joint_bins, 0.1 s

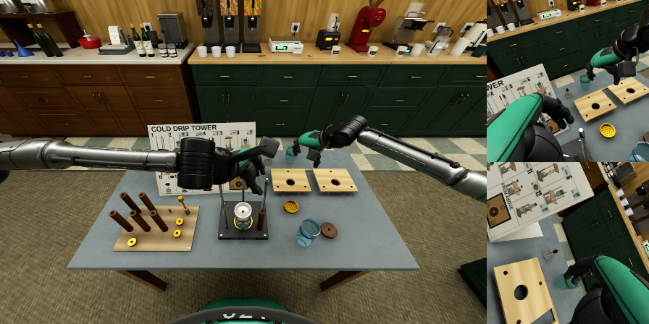R joints 59 55 -66 99 53 -53 7, 559 -229 943, 12 -21 -97, 83 56 -1, 70, tips 15 4 125, 24 89 126, 6 89 125, -10 40 66, -22 39 60. L joints 88 42 -95 134 40 -65 107, 377 -39 1041, -2 -44 -90, -100 7 -2, 44, tips 16 -17 124, 24 -76 125, 6 -76 125, -10 -39 64, -22 -41 57. Torso joints 331. Base. Head 0 43. Camera 103 0 1390, 70 0 -72, 0 -100 0

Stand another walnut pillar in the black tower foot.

128 128 128 128 128 128 128 187 128 128 128 128 128 128 128 128 128 128 128 128 128 128 128 135 140 133 131 147 132 108 118 127 128 128 128 128 128 128 128 128 128 127 129 128 129 129 129 128 128 128 128 128
